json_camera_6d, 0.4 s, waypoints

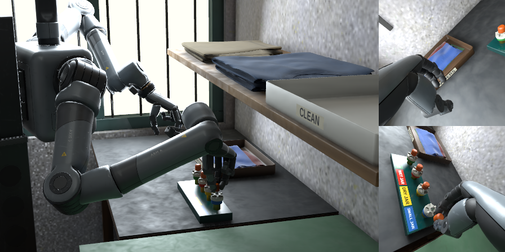R 70 151 1499, 1 97 24, 56 -21 80, 8, tips 16 31 123, 24 58 125, 6 54 124, -14 42 56. L -78 16 1910, 0 97 25, -100 2 -5, 40, tips 17 -18 123, 26 -75 124, 6 -74 124, -13 -40 66. Base. Camera 633, -1 -97 -26
{"right": {"position": [0.070, 0.151, 1.499], "rotation": [-0.831, -0.125, 0.542, 0.556, -0.210, 0.804], "gripper": 0.008, "thumb": [0.016, 0.031, 0.123], "index": [0.024, 0.058, 0.125], "middle": [0.006, 0.054, 0.124], "ring": [-0.014, 0.042, 0.056]}, "left": {"position": [-0.078, 0.016, 1.910], "rotation": [0.054, 0.249, -0.967, -0.999, 0.018, -0.051], "gripper": 0.040, "thumb": [0.017, -0.018, 0.123], "index": [0.026, -0.075, 0.124], "middle": [0.006, -0.074, 0.124], "ring": [-0.013, -0.040, 0.066]}, "base": [0.000, 0.000, 0.000]}

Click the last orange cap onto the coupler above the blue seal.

{"right": {"position": [0.071, 0.148, 1.513], "rotation": [-0.831, -0.125, 0.542, 0.556, -0.209, 0.805], "gripper": 0.000, "thumb": [0.019, 0.051, 0.116], "index": [0.023, 0.046, 0.120], "middle": [0.006, 0.045, 0.120], "ring": [-0.013, 0.042, 0.057]}, "left": {"position": [-0.078, 0.016, 1.910], "rotation": [0.054, 0.248, -0.967, -0.999, 0.018, -0.051], "gripper": 0.040, "thumb": [0.017, -0.019, 0.123], "index": [0.027, -0.075, 0.124], "middle": [0.006, -0.075, 0.125], "ring": [-0.013, -0.041, 0.066]}, "base": [0.000, 0.000, 0.000]}
